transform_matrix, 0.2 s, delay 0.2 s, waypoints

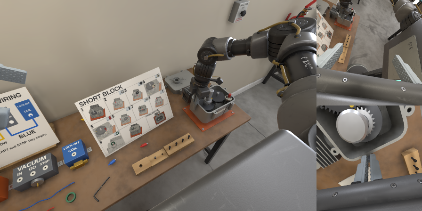R 502 -461 138, 0 0 -100, -98 21 0, 7. L 332 68 604, -13 -81 -57, -96 -3 26, 110. Base. Camera 118 -36 744, 57 -30 -77, -47 -88 0
right matrix: -0.215 -0.977 0.001 0.502 -0.977 0.215 -0.002 -0.461 0.002 -0.001 -1.000 0.138; gripper: 0.007
left matrix: 0.227 -0.965 -0.131 0.332 -0.580 -0.025 -0.814 0.068 0.783 0.261 -0.565 0.604; gripper: 0.110
base: 0.000 0.000 0.000

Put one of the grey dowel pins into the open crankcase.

right matrix: -0.213 -0.977 0.010 0.502 -0.977 0.213 -0.003 -0.461 0.001 -0.010 -1.000 0.134; gripper: 0.000
left matrix: 0.227 -0.965 -0.131 0.331 -0.579 -0.026 -0.815 0.068 0.783 0.261 -0.565 0.604
